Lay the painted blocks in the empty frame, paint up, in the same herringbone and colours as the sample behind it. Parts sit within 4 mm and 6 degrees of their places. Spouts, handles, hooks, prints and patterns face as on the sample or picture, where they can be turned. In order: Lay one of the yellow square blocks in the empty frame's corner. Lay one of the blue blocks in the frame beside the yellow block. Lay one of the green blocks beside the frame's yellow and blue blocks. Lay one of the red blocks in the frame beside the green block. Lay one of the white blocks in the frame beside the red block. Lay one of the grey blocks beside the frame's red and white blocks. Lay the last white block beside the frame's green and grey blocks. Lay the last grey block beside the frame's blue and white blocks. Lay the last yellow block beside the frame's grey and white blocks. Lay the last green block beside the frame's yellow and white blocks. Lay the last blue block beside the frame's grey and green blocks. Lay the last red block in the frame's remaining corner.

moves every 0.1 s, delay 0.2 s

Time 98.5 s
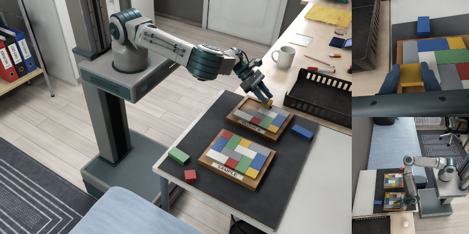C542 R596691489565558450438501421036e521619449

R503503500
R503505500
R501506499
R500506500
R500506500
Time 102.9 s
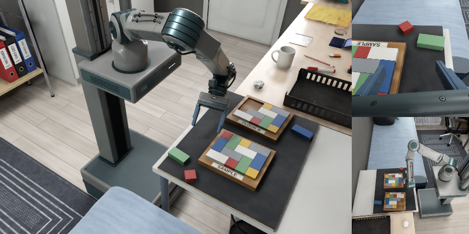C542 R520689442463562431412500548088e500588440

R464507476500514500500e472501485
R474511482500510500500
R484513488500507500500
R493509494
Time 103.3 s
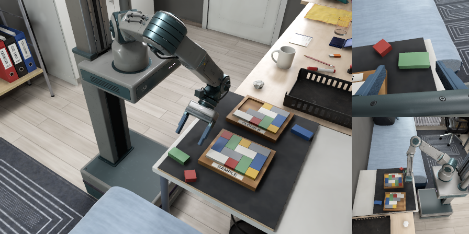C542 R505691432449562440424500565088e489589434

hold
hold
hold
R495504493
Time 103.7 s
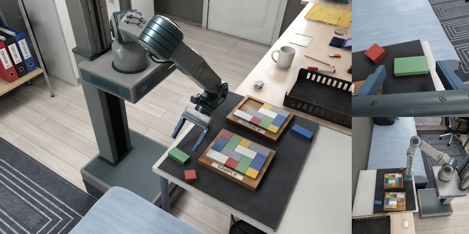C542 R503694431448562442426500567088e488590433

R489509487
R487513485
R491514488500499500500e492510493
R495513493
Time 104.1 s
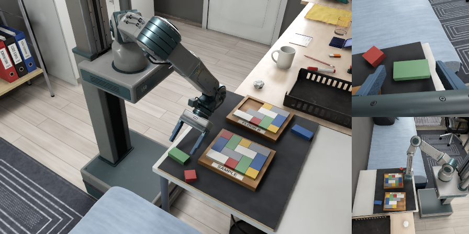C542 R500697427448562442426500567088e486591432

R497510496
R499506499
hold
hold
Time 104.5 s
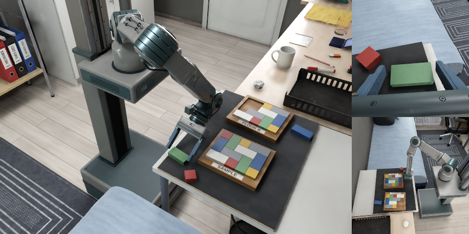C542 R498701425448562441425500566088e485595430

R500499500500500500484
hold
R500500500
hold
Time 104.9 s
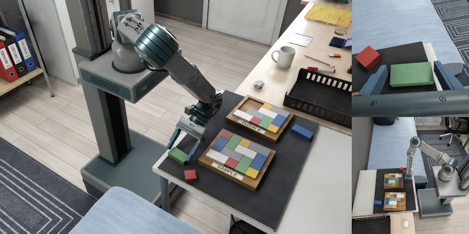C542 R498701425448562441425500566074e485595431

hold
R500500500500500500497
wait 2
R500491500
R501482501
R504471503500497500500e494477506
R509467507500493500500e495472509
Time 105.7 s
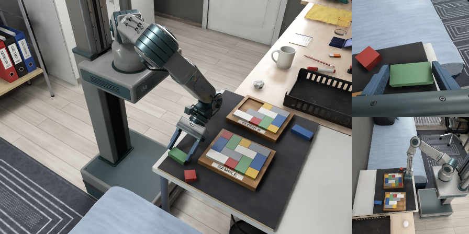C542 R498699425448562441425500566074e484591431

R520470516500489500500e506476512
R531478525500485500500e519484515
R539487530500483500500e528493516
R539493531500481501500e531499516
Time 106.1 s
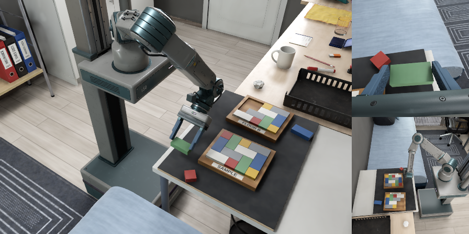C542 R504687429455562436418500557074e486582436

R537498530500481501500e530503514
R535500528500481500500e528503515
R534501527500481499500e525503514
R533500526500481500500e523503514
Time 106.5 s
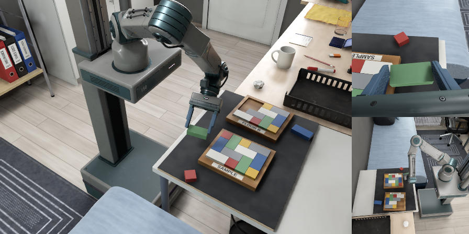C542 R520684441473562426406500534074e499583442

R532500525500481500500e521503514
R532500525500481500500e519502514
R531501525500481499500
R531501524500481500500
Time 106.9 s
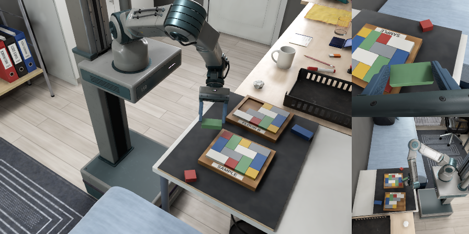C542 R534684451494562422400500508074e508584447

R531500524500481500500
R531500525500481500500e513500512
R531500526500480499500e511501510
R532500525500480500500e510501510
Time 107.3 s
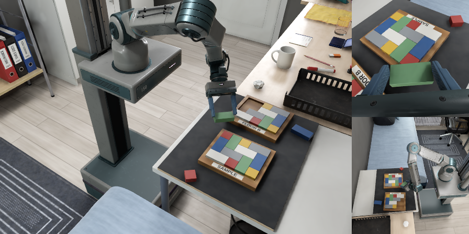C542 R547684461515562423402500481074e515584453

R533500526500481500500e511500512
R534500527500481500500e510499512
R535500529501481499500e510499512
R536500530501481499500e510500512
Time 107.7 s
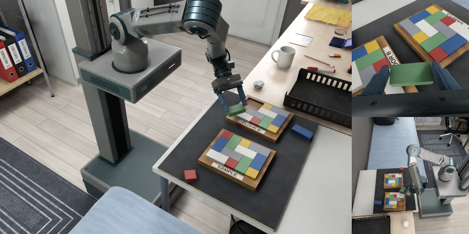C542 R561685471535562430411500455074e519584458

R538501532500481500500e511502513
R539503532500482500500e512505513
R536506529500485500500e512508512
R529509523500489500500e512510510
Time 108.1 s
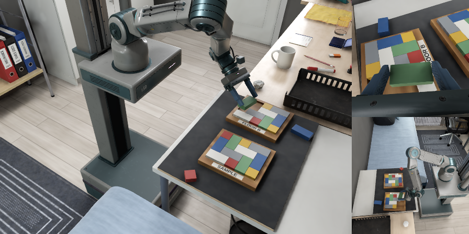C542 R576685483553562442426500433074e524585463

R517512514500493500500
R507513507501495499500
R501509501
R500504500500499500500
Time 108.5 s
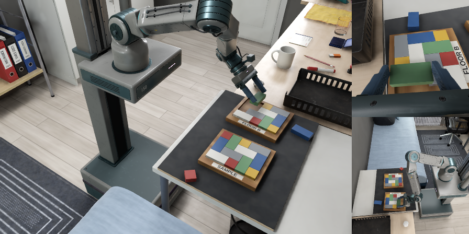C542 R587689491561562450436500423074e528589466

R500500500
hold
hold
hold
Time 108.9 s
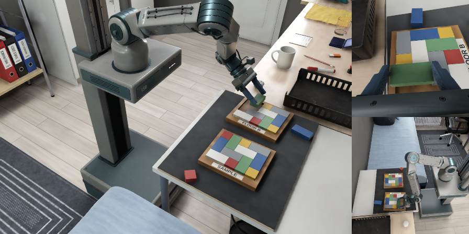C542 R587691491561562451437500422074e528590466

R500501500
R500504500
R499506499500500499500
R499506499
R500505500
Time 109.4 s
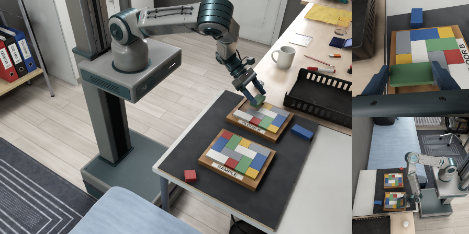C542 R587692491561562451437500422074e529591466

R500505500
R500506500
R500506500
R500506500
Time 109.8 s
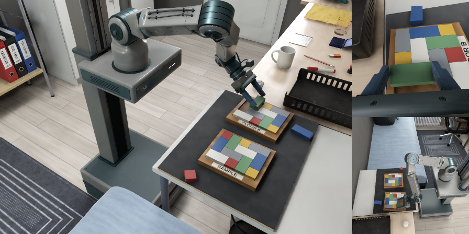C542 R587694491562561451437501422074e530593466

R500506499
R500504497
R501502496e498503495
hold
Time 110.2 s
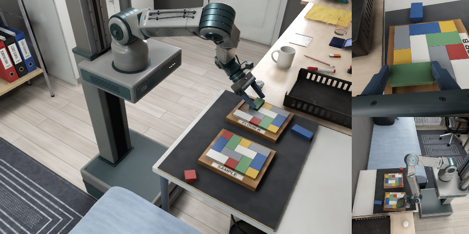C542 R587697491562561451437501422074e530595466

hold
hold
R500500500500500500508
hold
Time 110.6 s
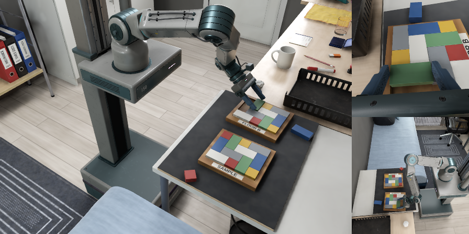C542 R587697490562561451437501422074e530595465

hold
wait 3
R499491500500499500500
R500482499500497500505
R506477492500491500500
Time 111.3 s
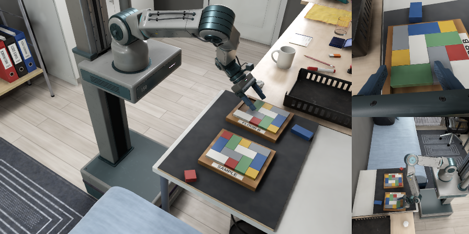C542 R587697490562561451437501422082e529594465

R512479484500485500500
R516484478500482499500
R516490478500481499500e473488475
R516496479500481499500e473497471
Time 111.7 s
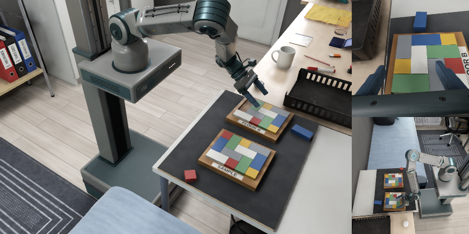C542 R590688486569561460450501414087e521584460

R514500480500480500500e464518455
R513501481500480500500e449549436
R513499480500480499500e444558438
R514497480501481498500e454544458
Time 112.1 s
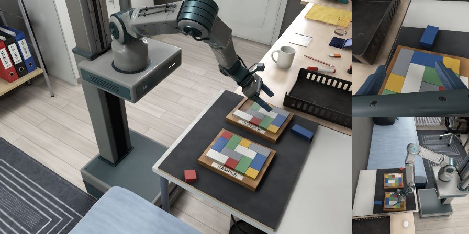C542 R596687478577561480475500403087e506591443

R514498483500480498500e469523477
R514500483500480499500e481510488
R513500482500480499500e488506493
R513500483501481499500e494501497
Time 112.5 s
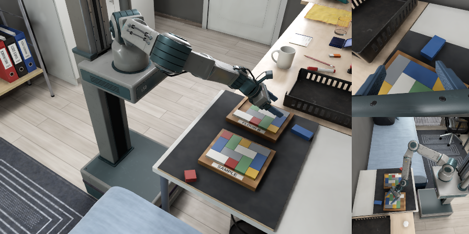C542 R601687470580560502502500400087e492602431

R513500483501481499500e502500501
R513500482501481499500
R514500482501480499500
R514501482500480499500e524495514
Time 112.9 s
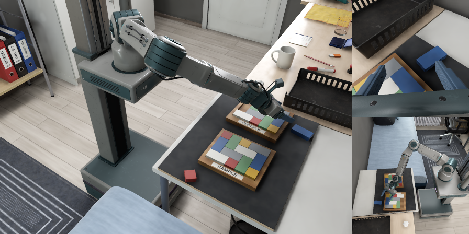C542 R606687462577559524529500404087e492603431

R516501481500481499500e530500517
R518502479500481499500e535508520
R518505479500481500500e539518523
R516510487500485500500e535523522
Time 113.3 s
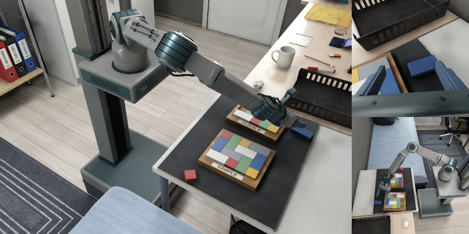C542 R612688454568558544554500416087e503603438

R512512496500489499500e527524518
R506509500500494499500
hold
hold
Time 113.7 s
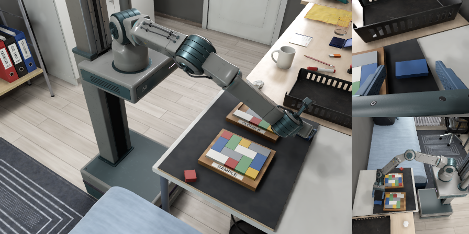C542 R617692449558558557570500428087e515612445

hold
R505505507e507501506
R510510513e513504512
R512516515e516509515
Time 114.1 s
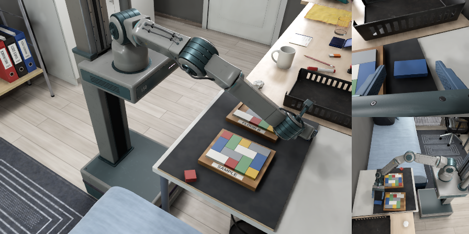C542 R618692449558558557570500429087e516612445

R509517511e513510513
R505515506500501500500e509510508
R502512504e507507506
R501508502e502504503
